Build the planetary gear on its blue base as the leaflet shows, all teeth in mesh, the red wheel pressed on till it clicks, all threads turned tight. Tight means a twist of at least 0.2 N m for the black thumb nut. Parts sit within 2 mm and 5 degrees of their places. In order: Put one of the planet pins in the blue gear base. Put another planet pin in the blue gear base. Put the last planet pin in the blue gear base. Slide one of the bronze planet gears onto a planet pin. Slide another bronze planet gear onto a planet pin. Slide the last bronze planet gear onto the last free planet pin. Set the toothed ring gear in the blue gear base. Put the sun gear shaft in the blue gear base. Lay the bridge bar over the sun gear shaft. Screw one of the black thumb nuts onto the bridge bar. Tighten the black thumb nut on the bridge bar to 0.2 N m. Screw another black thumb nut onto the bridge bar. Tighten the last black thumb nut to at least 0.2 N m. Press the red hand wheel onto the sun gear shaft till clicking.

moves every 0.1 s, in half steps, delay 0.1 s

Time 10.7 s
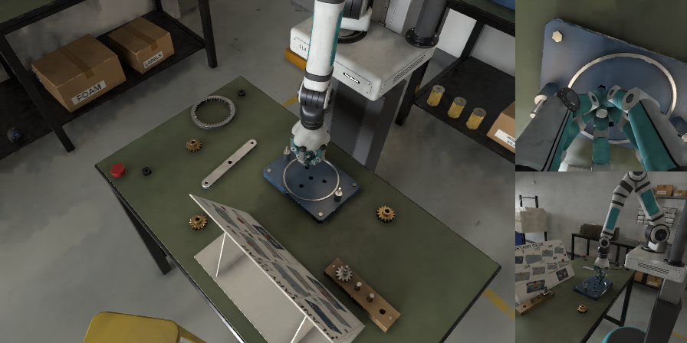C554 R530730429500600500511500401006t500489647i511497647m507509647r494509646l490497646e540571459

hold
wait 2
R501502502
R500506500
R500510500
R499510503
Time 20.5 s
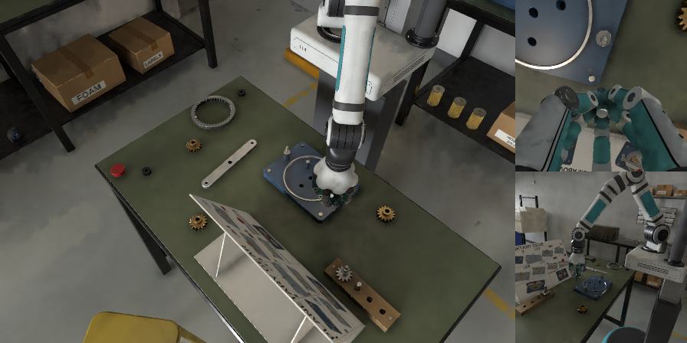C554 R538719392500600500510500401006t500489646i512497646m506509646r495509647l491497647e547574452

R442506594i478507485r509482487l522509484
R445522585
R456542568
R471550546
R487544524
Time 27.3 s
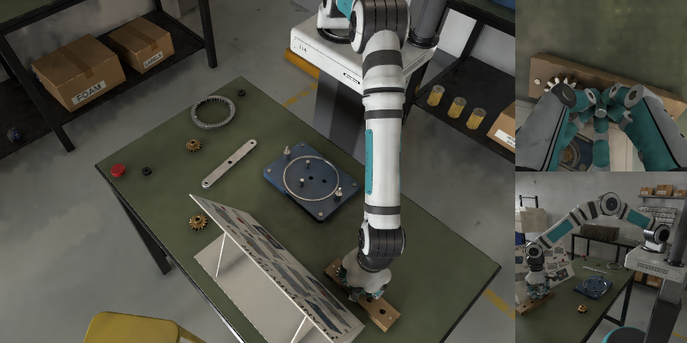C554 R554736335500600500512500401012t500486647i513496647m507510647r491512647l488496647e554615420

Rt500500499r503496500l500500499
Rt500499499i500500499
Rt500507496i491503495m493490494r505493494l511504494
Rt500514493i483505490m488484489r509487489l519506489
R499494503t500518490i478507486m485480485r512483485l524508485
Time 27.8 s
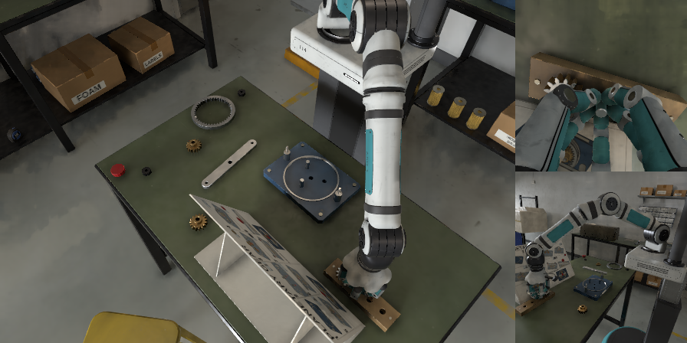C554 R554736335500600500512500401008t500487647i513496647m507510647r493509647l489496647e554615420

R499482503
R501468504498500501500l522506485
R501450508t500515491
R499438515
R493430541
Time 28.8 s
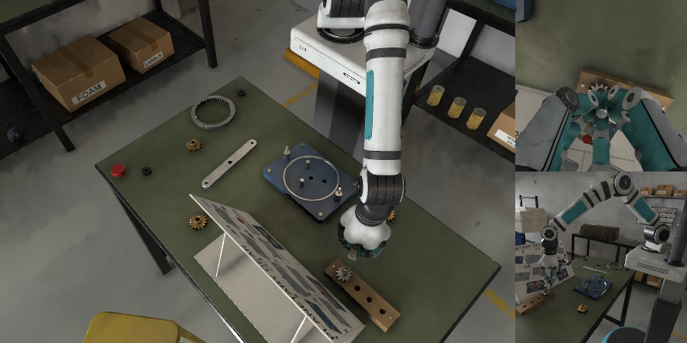C554 R551715356500600499512499401006t500489646i511497646m506509647r494509646l490497647e553586438

R484492607
R484496607l523505484
R484498605
R482500606
R482506606
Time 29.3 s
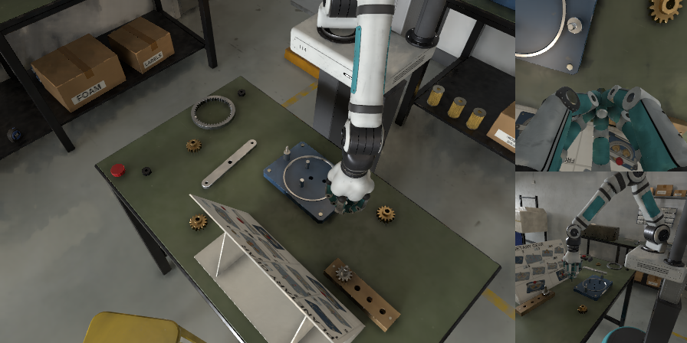C554 R547714381500600499512499401006t500489646i511497646m506509647r494508646l490497647e551575450

R484514605
R485524603
R487534596
R488548576
R491558554
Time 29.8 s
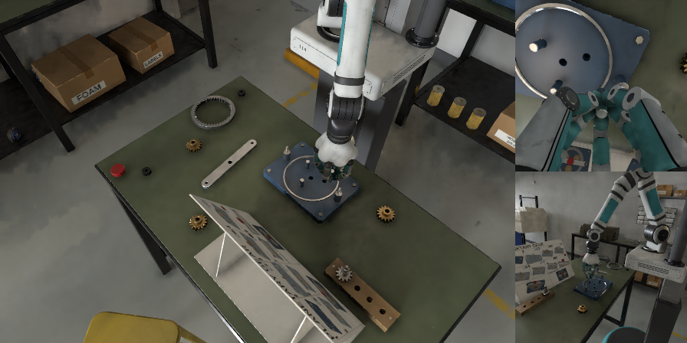C554 R543720409500600499512499401006t500489646i511497646m506509647r494508646l490497647e549569460

R495550529
R498536511m487480484r512485487
R499518504
hold
hold
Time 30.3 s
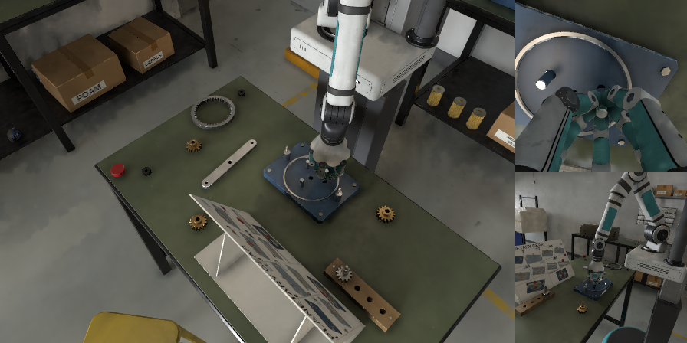C554 R542731416500600500512500401006t500489646i511497646m507509647r494509646l490497647e547573453

hold
hold
R500502500
R500506500502500499500
R501508502l524505483
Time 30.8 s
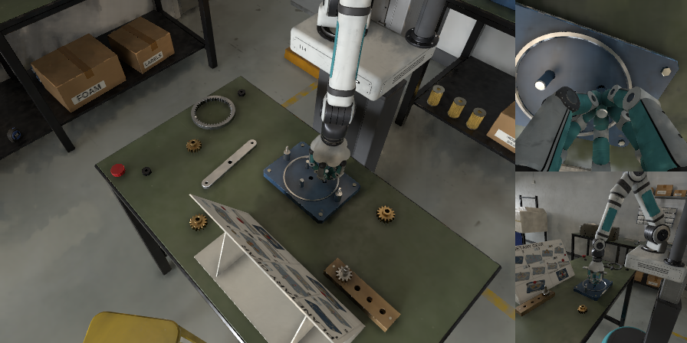C554 R542732416500600500512500401006t500489646i511497646m507509647r494508646l490497647e547574453

R499508503
R499508504
R499508503
R501508502
R501508502
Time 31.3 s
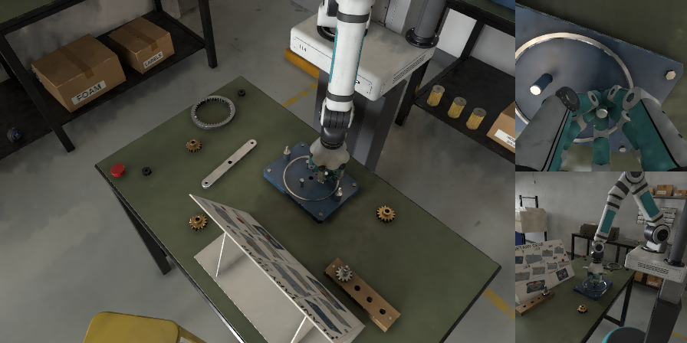C554 R542734416500600500512500401006t500489646i511497646m507509647r494508646l491497647e547576450

R499508503
R499508503
R501506502
R501504502
hold
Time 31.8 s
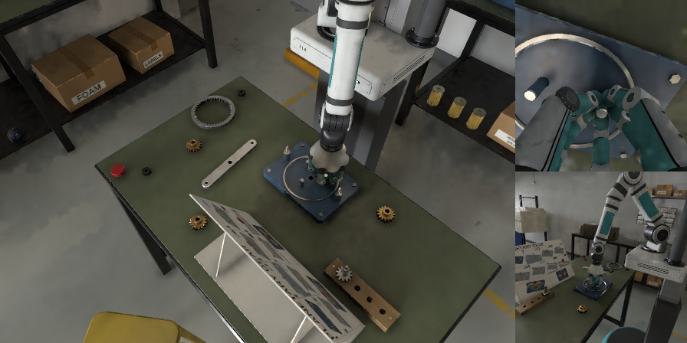C554 R542737416500600501512501401006t500489647i511497646m507509647r494508646l491497647e546577448

Rt501515491r513486488l524504483
hold
hold
R501498502
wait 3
Rt501509495i487504492m491488491r508491493l516503490
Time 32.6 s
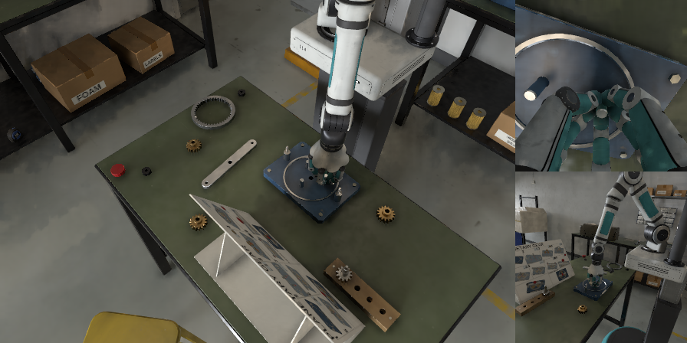C554 R542737416500600501512500401006t500489647i512497646m507509647r494508646l491496647e546577448

R499498503498500501500t500502499i498501499m498498499r501498499l503501499
Rt500499500i501500500m500501500r500501500l499500500
hold
R501498504t500499499i500500499m500500499r500500499
R501496504t500501499i499500499m499499499r501499499
R499486503t500499499i501499499m501501499r499501499l499499499
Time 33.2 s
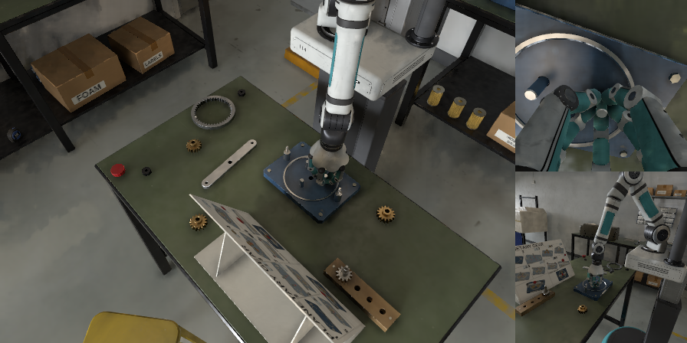C554 R542737416500600500512500401010t500487647i514496647m508511648r493510647l488496647e546577448

R501472502t500495500i505498500m504505499r497505500l494498499
R504454501t500490500i510497500m507509499r494509500l489496499
R513444495t500489500i511496500m507510499r493510500l488496499
R535446479500498500500t500489500i511496500m506509500r493510500l488497500
R560454465t500490500i511496501m506509501r493509501l489497501
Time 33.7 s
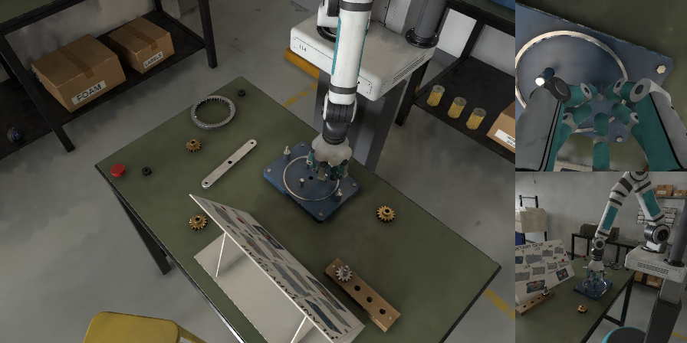C554 R543728415500600500512500401028t500478646i521493646m513518646r488517646l480493646e548572456

R575468453t500489500i511497501m506509501r493509501l489497501
R582482448500498500500t500491500i510497500m506508500r494508500l491497500
R584494448i505498500l494498500
R584502450r498503500
R584512448499498498500
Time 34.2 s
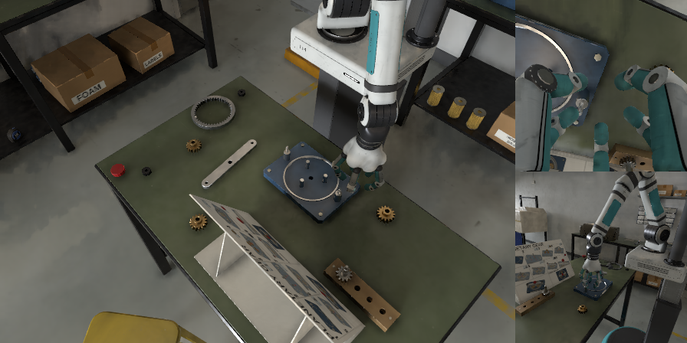C554 R562721402499600500514500401057t500463646i536488647m521530647r479529646l465489646e559571456

R578524452
R563540461
R543548472
R523544486499498498500
R509532497
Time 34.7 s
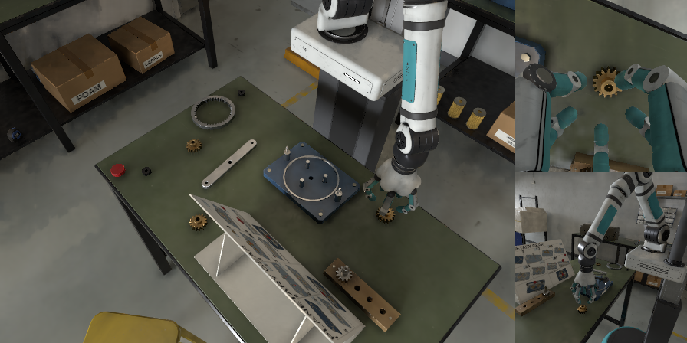C554 R581729390499600500514500401060t500462646i536488647m522531646r478530646l464489646e569581445

R503516501
hold
R499498503
hold
hold
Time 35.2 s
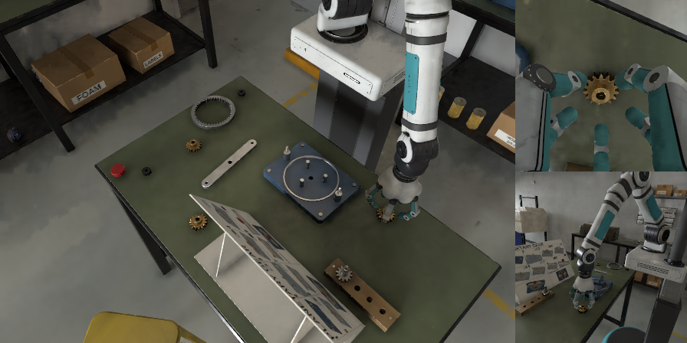C554 R582734390500600500515500401060t500462646i536488647m522531646r478530646l464489646e570584442

hold
hold
R498500501
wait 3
R501508502
R499518503
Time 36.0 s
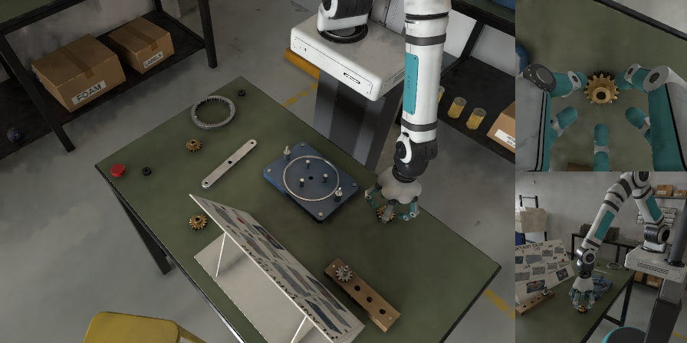C554 R582734389500600500515500401060t500462646i536488647m522531646r478530646l464489646e570584441

R499526503
R499530503
R501528502
R501522502t500501500i498501500m499499500r501499500l501500500
R499514503t500505500i495502500m497496500r503496500l504501500
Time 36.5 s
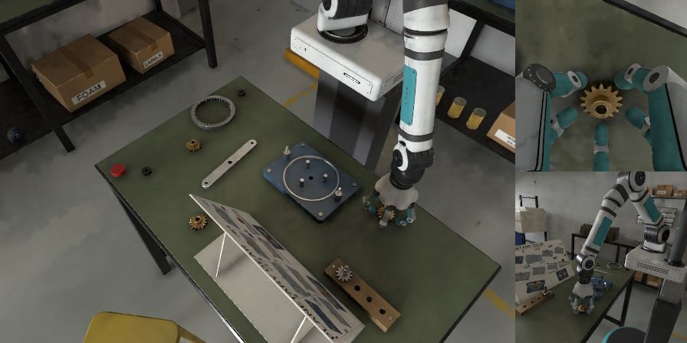C554 R582742389500600500515500401060t500462646i536488647m522531646r478530646l464488646e571589437

R499506503t500508500i492503500m495493500r505493500l508502500
Rt500510500i490504500m494491500r506491500l510503500
Rt500505500i495502500m497496500r503496500l504502500
Rt500499500i500500499m499500500r500499500l504502500
Rt500512495i483505492m490486492r510486492l516505493
Rt500524487i468510480m481473480r520473480l531510481
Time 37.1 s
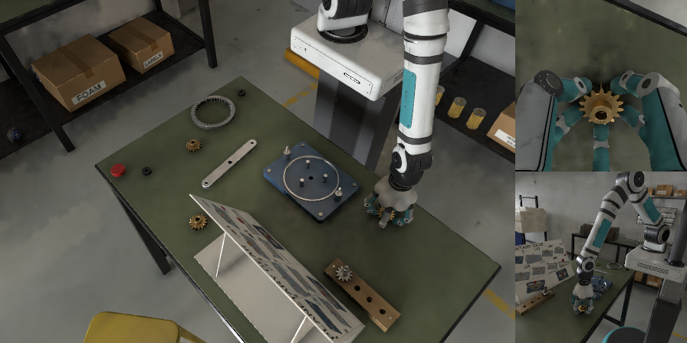C554 R582743389500600500515500401045t500470647i529491647m518525647r482525647l471491647e571590436

Rt500532480i458514469m475465469r526465469l540513469
Rt500530481i460513470m476467471
Ri461513471r524467471l538512472
hold
hold
R499484503
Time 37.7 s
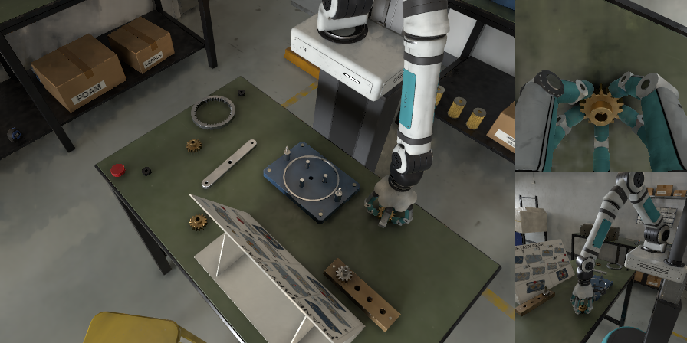C554 R582743389500600500515500401038t500473645i526492645m516522645r484522645l474492645e571590436

R499468504
R495448510498498501500
R489432517
R474428534500498500500
R460436554
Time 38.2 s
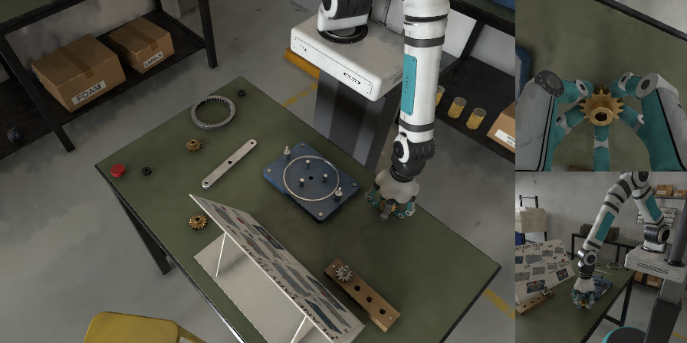C554 R581734391500600499516499401038t500473645i526492645m516522645r484522645l474492645e569583442

R446460571500498500500
R438482577500496500500
R430494573
R423496565
R415498548503498501500
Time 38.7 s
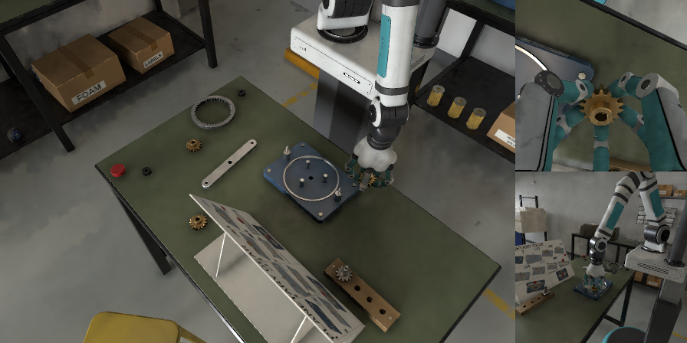C554 R566725408500600499518499402038t500473645i526492645m516522645r484522645l474492645e560571456

R409500531
R415504517500498500500
R427510508
R454516503501498502500
R482520502501498502500m476468472l538511472
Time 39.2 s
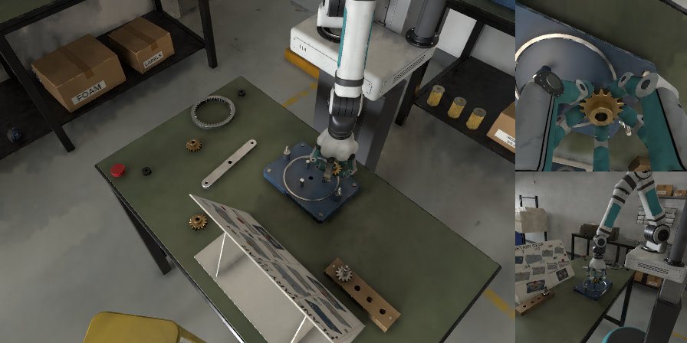C554 R544726416501600499520499402038t500473645i526492645m516522645r484522645l474492645e549570458

R496514501
hold
hold
hold
R501500502
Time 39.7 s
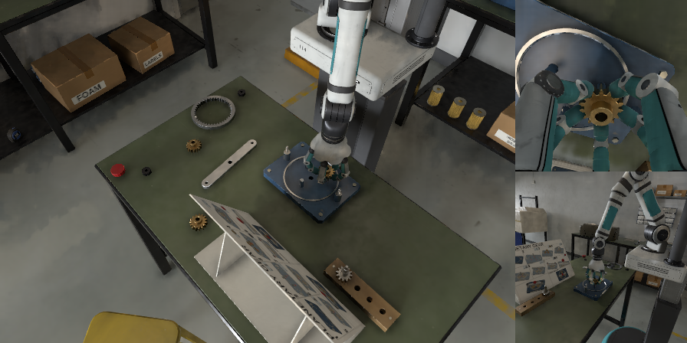C554 R542729416500600500521500402038t500473645i526492645m516522645r484522645l474492645e547572455

R500504500
R498508501
R499508503
R499508504
R501506502
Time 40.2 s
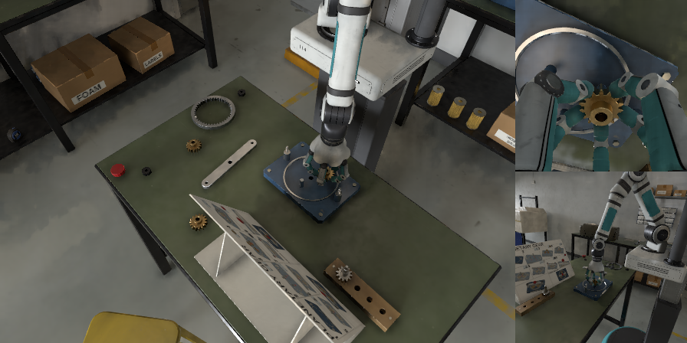C554 R542731416500600500521500402038t500473645i526492645m516522645r484522645l474492645e547573453

R501506502
R501508502
R499508503
R499508503
R499506503
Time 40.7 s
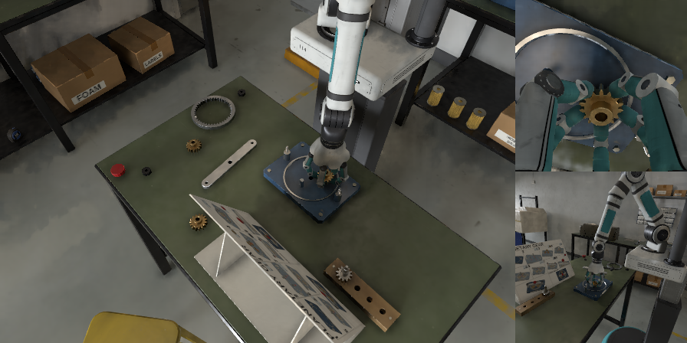C554 R542734416500600500521500402038t500473645i526492645m516522645r484522645l474492645e547575450

R501506502
R501508502
R499508503
R499508503t500528483i461512472m477467473
R499508503
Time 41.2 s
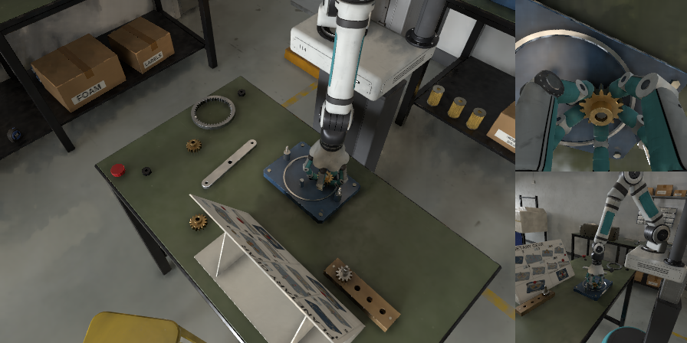C554 R542737416500600500521500402038t500473645i526492645m516522645r484522645l474492645e546577448

R499508503
R501506502
hold
R499500503
hold
hold
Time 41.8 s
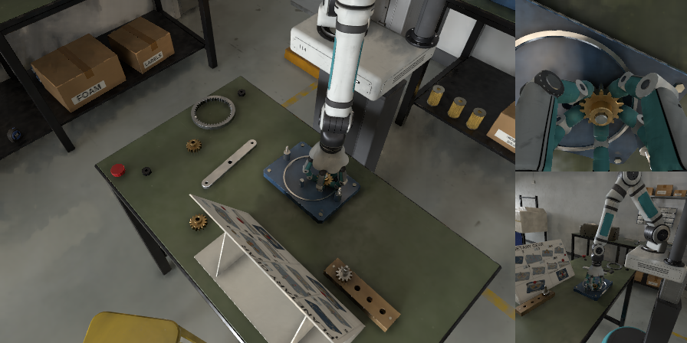C554 R542739416500600500521500402038t500473645i526492645m516522645r484522645l474492645e546579446

R499498503
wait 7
Rt500523487i467510479m481473480r520472478l533509479
Rt500509496i486504494m492488494r509488494l514504494
R501500502501500502500t500499500i499500500m500500501r500500501l501500500
R501498502i500500499m500501500r500501500l499500500
Ri500500499r500500499
R499498503i498501499m499499499r501499499l502501499
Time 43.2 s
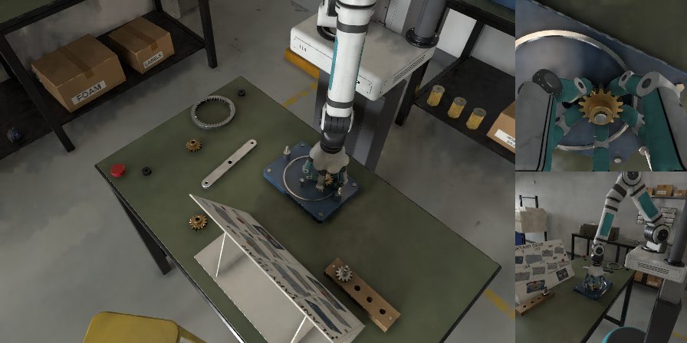C554 R542738416499600500521500402043t500470646i528491646m517524646r483524647l472491646e546578446

R499484503t500500499i499500500m500500499r500500499l501500499
R499470503t500496499i503499500m502503499r498503499l497499499
R489454504t500492500i508498500m504506500r495506500l492498500
R474448505t500492501i508498500m504506500r495506500
R443456507t500496501i505498500m503504501r497504501l495498501
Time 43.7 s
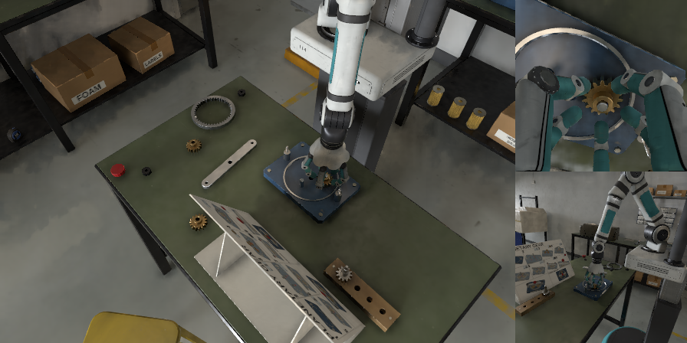C554 R541733416499600500521500402050t500466645i531490646m519527646r481527646l469490645e547575451

R414470509
R398484510
R393494509500502500500
R391498504
R391500497
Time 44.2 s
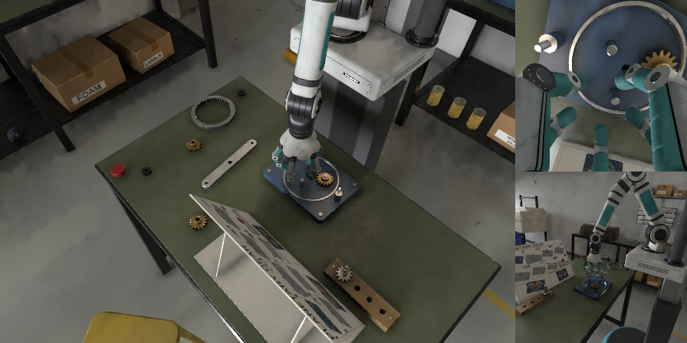C554 R519726418500600500520500402060t500462646i536488646m522531647r478531647l464488646e536572459

R393500491
R393498484
R394498480
R395498477
R397498472501502502500
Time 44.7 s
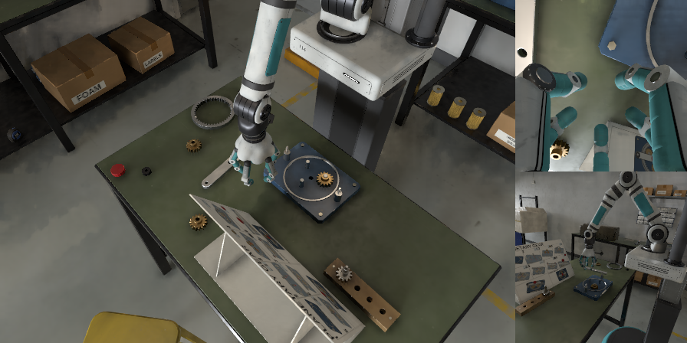C554 R489726414500600500520500402060t500462646i536488646m522531647r478531647l464488646e522577458

R398498468
R401498460
R407498452
R421498436
R438500424
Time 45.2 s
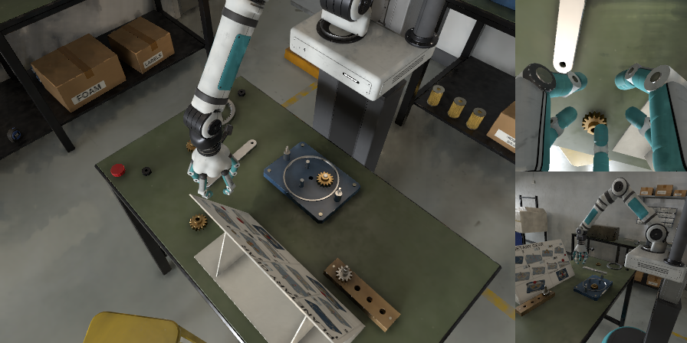C554 R462726403500600501519501402060t500462646i536488646m522531647r478531647l464488646e509588454

R458512421498502501500
R474526431
R489532455
R496530482
R499516498
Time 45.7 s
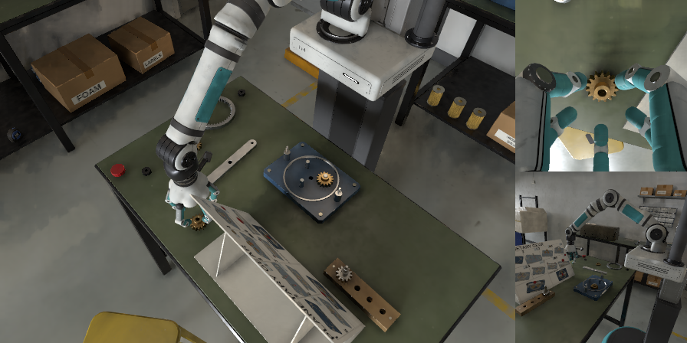C554 R451731385500600501518501402060t500462646i536488646m522531647r478531647l464488646e504603444

hold
hold
hold
R499510503
R499522503
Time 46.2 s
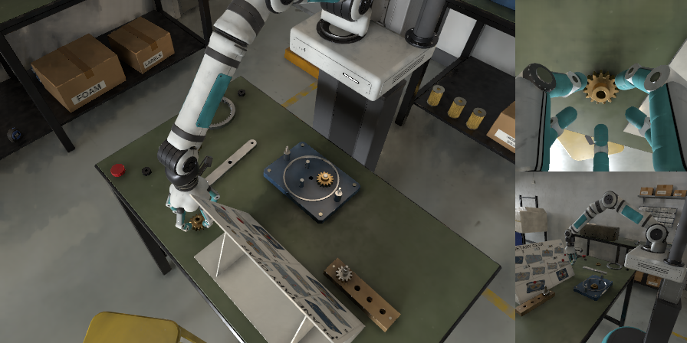C554 R451733384500600500518500402060t500462646i536488646m522531647r478531647l464488646e503605444

R501532502500502500500
R501534502
R501530502
R501524504i499500500m499499500r501499500l501501500
R501512504t500504500i496502500m497496500r503496500l504502500
